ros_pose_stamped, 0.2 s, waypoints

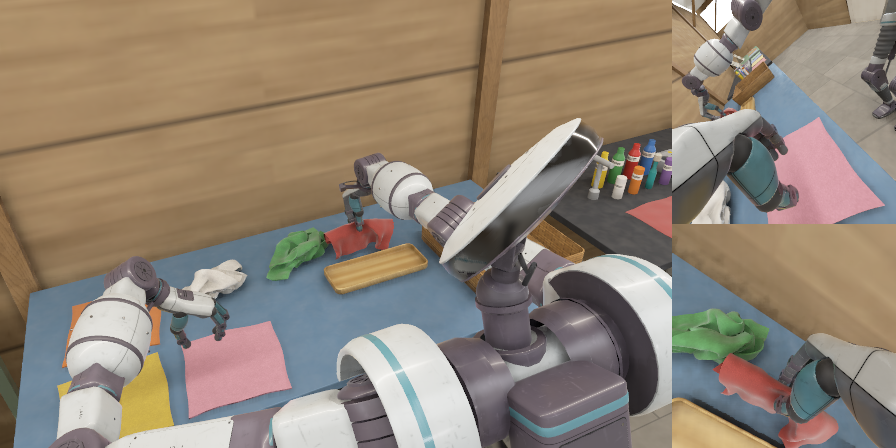R 1045 -184 911, -18 0 -98, 98 -1 -18, 10, tips 21 40 154, 30 71 155, 5 72 154. L 685 398 956, 9 0 -100, 0 100 0, 56, tips 21 -20 154, 30 -96 154, 6 -96 155. Base. Camera -342 420 1898, 78 -30 -55, -38 -92 -4
right_pose: {position: {x: 1.0450, y: -0.1842, z: 0.9108}, orientation: {x: -0.707, y: -0.701, z: 0.065, w: 0.062}}
right_gripper: {position: 0.0104}
right_thumb: {thumb_x: 0.0211, thumb_y: 0.0404, thumb_z: 0.1536}
right_index: {index_x: 0.0303, index_y: 0.0707, index_z: 0.1551}
right_middle: {middle_x: 0.0054, middle_y: 0.0717, middle_z: 0.1544}
left_pose: {position: {x: 0.6854, y: 0.3977, z: 0.9557}, orientation: {x: -0.002, y: 0.999, z: -0.001, w: 0.044}}
left_gripper: {position: 0.0555}
left_thumb: {thumb_x: 0.0212, thumb_y: -0.0197, thumb_z: 0.1536}
left_index: {index_x: 0.0296, index_y: -0.0955, index_z: 0.1544}
left_middle: {middle_x: 0.0060, middle_y: -0.0957, middle_z: 0.1548}
base: {forward: 0.0000, left: 0.0000, turn_left: 0.000}

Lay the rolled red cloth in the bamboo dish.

right_pose: {position: {x: 1.0421, y: -0.1841, z: 0.9098}, orientation: {x: -0.707, y: -0.702, z: 0.065, w: 0.062}}
right_gripper: {position: 0.0000}
right_thumb: {thumb_x: 0.0222, thumb_y: 0.0490, thumb_z: 0.1512}
right_index: {index_x: 0.0297, index_y: 0.0652, index_z: 0.1527}
right_middle: {middle_x: 0.0056, middle_y: 0.0695, middle_z: 0.1536}
left_pose: {position: {x: 0.6854, y: 0.3978, z: 0.9557}, orientation: {x: -0.002, y: 0.999, z: -0.001, w: 0.044}}
left_gripper: {position: 0.0553}
left_thumb: {thumb_x: 0.0213, thumb_y: -0.0198, thumb_z: 0.1536}
base: {forward: -0.0001, left: 0.0000, turn_left: 0.000}
